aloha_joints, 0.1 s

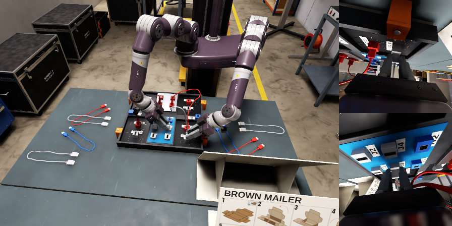R joints 42 64 -2 97 -136 -48 24, 410 -348 82, 14 56 -82, -97 24 0, 23. L joints -31 83 -3 55 -117 -50 61, 478 -243 77, -17 -69 -70, 97 -25 1, 23. Torso joints 768. Base. Camera 1112 -435 837, -72 11 -69, 15 99 0
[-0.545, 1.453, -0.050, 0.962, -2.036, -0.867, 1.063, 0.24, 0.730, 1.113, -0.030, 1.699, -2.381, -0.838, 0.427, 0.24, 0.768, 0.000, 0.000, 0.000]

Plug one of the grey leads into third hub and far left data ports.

[-0.550, 1.473, -0.053, 0.944, -2.050, -0.860, 1.080, 0.00, 0.726, 1.122, -0.028, 1.693, -2.384, -0.829, 0.432, 0.14, 0.767, 0.000, 0.000, 0.000]
